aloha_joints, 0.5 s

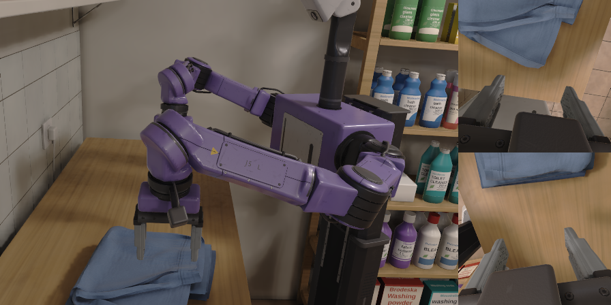R joints 112 31 86 99 -38 -103 31, 479 -41 1069, 6 15 -99, 94 -35 1, 79. L joints 98 46 102 61 -33 -138 -38, 597 351 1071, -4 -12 -99, -95 33 0, 79. Torso joints 725. Base. Camera 787 987 1492, -39 -86 -34, -92 39 8
[1.706, 0.798, 1.776, 1.070, -0.577, -2.414, -0.669, 0.84, 1.957, 0.540, 1.500, 1.722, -0.664, -1.795, 0.533, 0.84, 0.725, 0.000, 0.000, 0.000]

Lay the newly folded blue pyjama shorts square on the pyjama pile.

[1.759, 0.978, 1.750, 1.299, -0.473, -2.472, -0.521, 0.91, 2.054, 0.748, 1.483, 1.946, -0.561, -1.863, 0.602, 0.91, 0.724, 0.000, 0.000, 0.000]
